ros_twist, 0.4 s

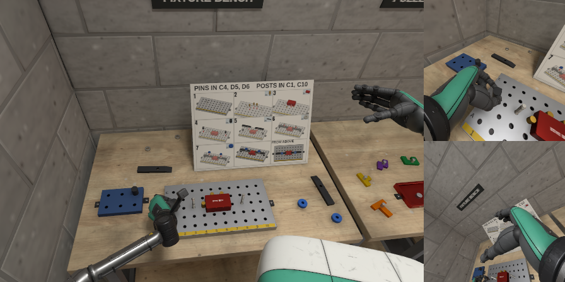R 522 -196 505, 12 98 -17, 99 -11 4, 96, tips 15 -12 123, 21 106 124, 4 106 125, -13 107 122, -28 104 102. L 471 294 74, 55 -32 -77, -50 -86 0, 10, tips 15 -29 124, 15 -62 126, 7 -45 63, -10 -43 56, -22 -42 51. Base. Camera -17 164 888, 70 1 -71, 5 -100 4

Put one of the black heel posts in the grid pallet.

right_twist: {linear: {x: 0.000, y: 0.000, z: 0.000}, angular: {x: 0.00, y: 0.00, z: 0.00}}
right_gripper: {position: 0.096}
right_thumb: {thumb_x: 0.000, thumb_y: 0.000, thumb_z: 0.000}
right_index: {index_x: 0.000, index_y: 0.000, index_z: 0.000}
right_middle: {middle_x: 0.000, middle_y: 0.000, middle_z: 0.000}
right_ring: {ring_x: 0.000, ring_y: 0.000, ring_z: 0.000}
right_little: {little_x: 0.000, little_y: 0.000, little_z: 0.000}
left_twist: {linear: {x: 0.001, y: -0.002, z: 0.000}, angular: {x: 0.00, y: 0.00, z: 0.00}}
left_gripper: {position: 0.000}
left_thumb: {thumb_x: 0.000, thumb_y: 0.000, thumb_z: 0.000}
left_index: {index_x: 0.000, index_y: 0.000, index_z: 0.000}
left_middle: {middle_x: 0.000, middle_y: 0.000, middle_z: 0.000}
left_ring: {ring_x: 0.000, ring_y: 0.000, ring_z: 0.000}
left_little: {little_x: 0.000, little_y: 0.000, little_z: 0.000}
cmd_vel: {linear: {x: 0.000, y: 0.000}, angular: {z: 0.000}}
